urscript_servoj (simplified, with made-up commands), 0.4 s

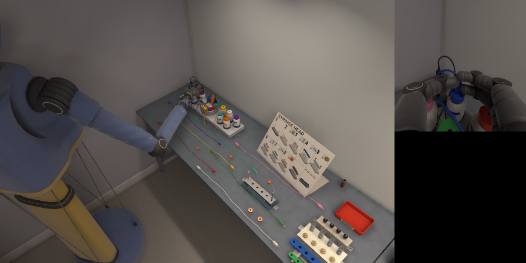R joints 14 33 -11 74 1 -6 121, 993 -573 157, 98 -6 -17, -5 -100 7, 0, tips 0 -13 161, 15 2 158, -15 11 161. Torso joints 926. Base. Camera -709 -1126 1402, 67 24 -70, 23 -97 -10
servoj([0.2425, 0.5846, -0.1975, 1.2997, 0.0120, -0.0988, 2.1187])
rq_move(255)
set_thumb([0.000, -0.013, 0.161])
set_index([0.015, 0.002, 0.158])
set_middle([-0.015, 0.011, 0.161])
set_torso([0.926])
set_base([0.000, 0.000, 0.0000])

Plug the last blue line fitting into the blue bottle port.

servoj([0.2437, 0.5873, -0.2034, 1.2982, 0.0117, -0.1023, 2.1223])
set_thumb([0.000, 0.005, 0.147])
set_index([0.015, -0.005, 0.153])
set_middle([-0.015, -0.005, 0.152])
set_base([0.000, 0.000, 0.0002])
